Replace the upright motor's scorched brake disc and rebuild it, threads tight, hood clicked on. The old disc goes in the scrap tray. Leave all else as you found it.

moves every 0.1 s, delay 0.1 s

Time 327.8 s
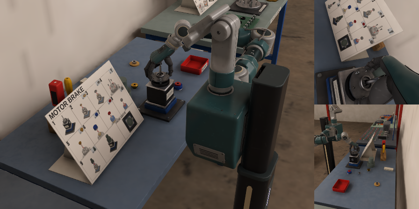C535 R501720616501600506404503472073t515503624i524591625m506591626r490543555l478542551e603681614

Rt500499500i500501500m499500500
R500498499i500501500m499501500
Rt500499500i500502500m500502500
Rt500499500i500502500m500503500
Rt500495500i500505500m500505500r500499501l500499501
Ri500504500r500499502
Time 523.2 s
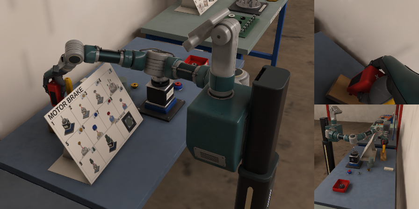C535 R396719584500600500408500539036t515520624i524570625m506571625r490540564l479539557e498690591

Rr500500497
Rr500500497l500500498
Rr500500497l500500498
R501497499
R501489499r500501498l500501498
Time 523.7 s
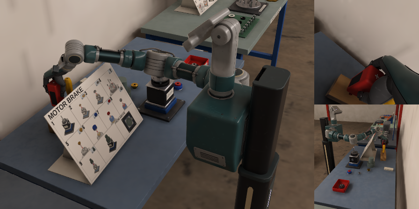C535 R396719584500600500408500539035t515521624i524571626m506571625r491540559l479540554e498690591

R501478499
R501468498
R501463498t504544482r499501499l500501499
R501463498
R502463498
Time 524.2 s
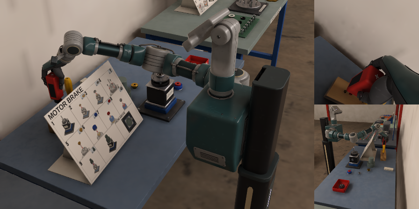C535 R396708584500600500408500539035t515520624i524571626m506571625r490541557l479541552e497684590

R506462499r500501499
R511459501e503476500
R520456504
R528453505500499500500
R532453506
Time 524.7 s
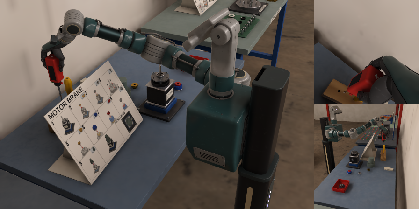C535 R400688585500600500408500539035t515520624i524571626m506571625r490542556l478541551e498673590

R533453506500498500500
R532454506
R532454505
R532454505501499499500
R534455506e514476504
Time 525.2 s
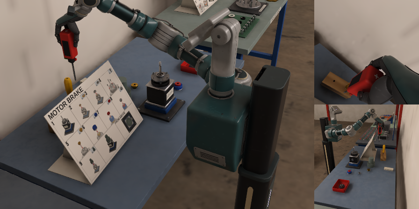C535 R417664589499600500407499537035t515520624i524571626m506571625r490542556l478541551e506663596

R538461507500498500500e520481510
R544469509
R549481511500498500500e531496523
R552493511e544498529
R553503511500498499500e550501530
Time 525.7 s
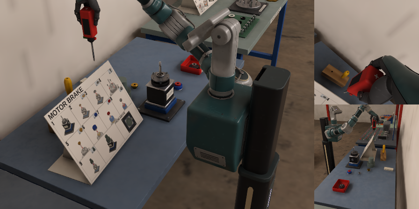C535 R438647594499600500406499535035t515520624i524571626m506571625r490542556l478541551e518655603

R553509511e554505528
R552514511500498499500e551511525
R551517511e549519522
R551517511500498500500
R550517511
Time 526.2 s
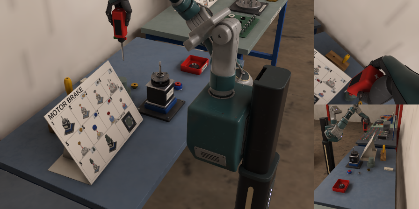C535 R465652600500600501405499532035t515520624i524571626m506571625r490542556l478541551e545659616

R551517511500498499500
R551517511499498499500
R551516511499498499500
R550516511500498500500
R550517511
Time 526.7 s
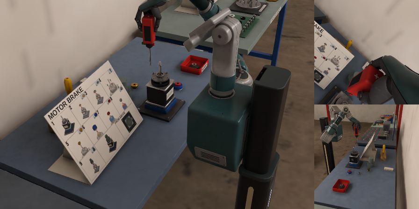C535 R492661607500600500404500529035t515520624i524571626m506571625r490542556l478541551e571670621

R550518510500498499500
R547523510
R541530509
R530539506500499500500
R519546503
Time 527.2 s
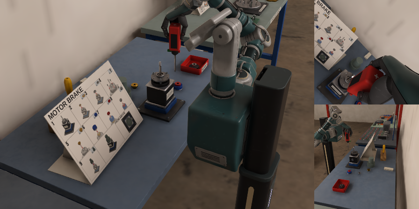C535 R517674613500600500403500526035t515520624i524571626m506571625r490542556l478541551e602680614

R512551502
R509553502e538504471
R507551501
R506547501
R506536500
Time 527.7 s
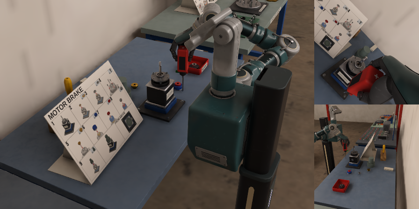C535 R525701615500600500403500525035t515520624i524571626m506571625r490542556l478541551e624683599

R504524500
R502511500
R500503499
hold
hold
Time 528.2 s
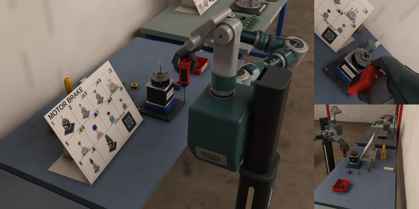C535 R527713615500600500403500525035t515520624i524571626m506571625r490542556l478541551e629682593

hold
hold
R499498499
hold
hold
R500498499
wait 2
R496500501
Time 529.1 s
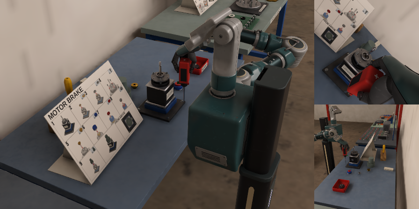C535 R526713615500600500403500525035t515520624i524571626m506571625r490542556l478541551e629682594

R493502503
R491503504500499500500
R490502504
R491501503
R491499503
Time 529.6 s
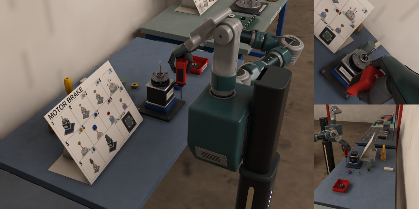C535 R523714617500600500403500524035t515520624i524570626m506571625r490542556l478541551e626682597

R491499504
R492498503
R494498502
R496499500
R501499498
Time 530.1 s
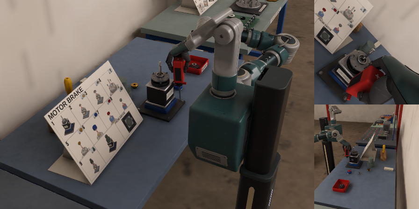C535 R520714619501600499403501525035t515520624i524570626m506570625r490542556l478541551e623681600

R506499495
R511499492e513503487
R514498490e515503485
R510498493e510503490
R504498496
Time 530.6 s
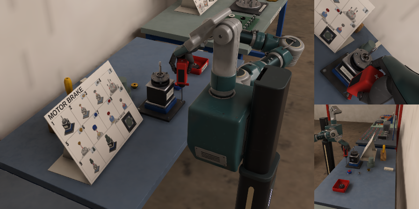C535 R524714616500600500403500524035t515520624i524570626m506571625r490542556l478541551e627682596

hold
hold
R500488499
R500476499
R497465499
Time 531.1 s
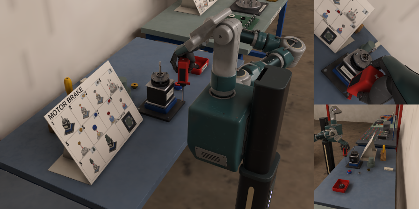C535 R525711616500600500403500524035t515520624i524570626m506571625r490542556l478541551e627683595

R493459500
R488452503499500500500
R484448504
R482447504499500500500
R480449504499500500500
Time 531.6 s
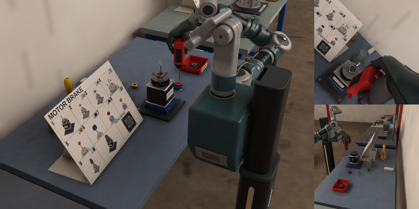C535 R520688618500600499403500524035t515520624i524570626m506571625r490542556l478541551e616682606

R475457507498500500500
R470468508
R476489506499500499500
R487506503
R497509501
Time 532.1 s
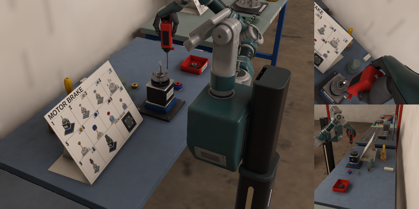C535 R507674622501600496403502524035t515520624i524570626m506571625r490542556l478541551e592679618

hold
R500499498
hold
hold
hold
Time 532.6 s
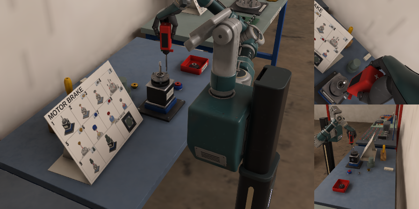C535 R506676622500600496403501524035t515520624i524570626m506571625r490542556l478541551e592680618

hold
R501499498
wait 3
R501499498
R501501498
R501504498
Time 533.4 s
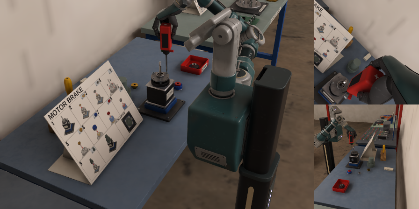C535 R506676622500600496403501524035t515520624i524570626m506571625r490542556l478541551e593680618

R500507498
R500507498
R500508498
hold
R500507500
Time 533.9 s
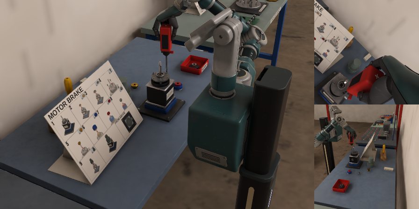C535 R507677622499600497403500524035t514520624i524570626m506571625r490542556l478541551e594680617

hold
hold
hold
hold
hold
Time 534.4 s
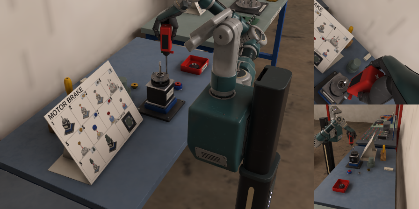C535 R507678622499600497403500524035t514520624i524570626m506571625r490542556l478541551e594680617

hold
hold
hold
R500505499
hold
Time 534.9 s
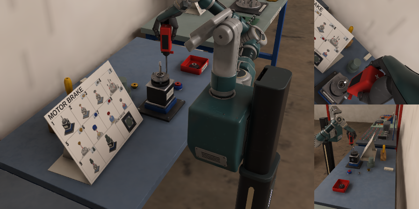C535 R507678622500600497403500524035t514520624i524570626m506571625r490542556l478541551e594680617

hold
R500506498
hold
hold
hold
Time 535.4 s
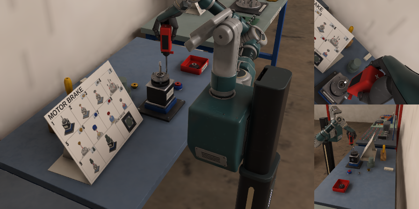C535 R507678622500600497403500524035t514520624i524570626m506571625r490542556l478541551e595680617

hold
hold
hold
R500505499
hold
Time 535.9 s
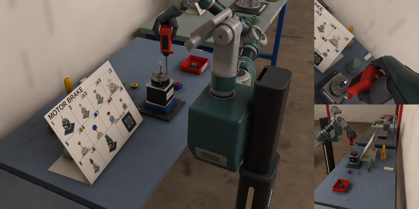C535 R507678622500600497403501524035t514520624i524570626m506571625r490542556l478541551e595680617

R500505499
R500506499
hold
hold
hold
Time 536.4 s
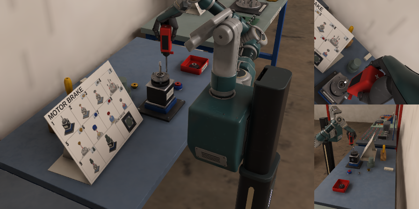C535 R507678622500600497403500524035t514520624i524570626m506571625r490542556l478541551e595680617

R500506499
hold
hold
R500506499
hold
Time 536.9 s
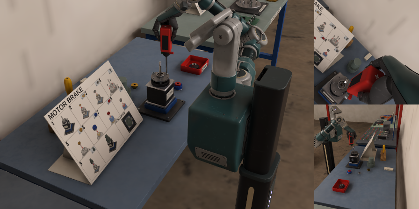C535 R507678622500600497403501524035t514520624i524570626m506571625r490542556l478541551e595680617

hold
R500506498t506544481i498478492r500501499
hold
R500506499
Ri497479493
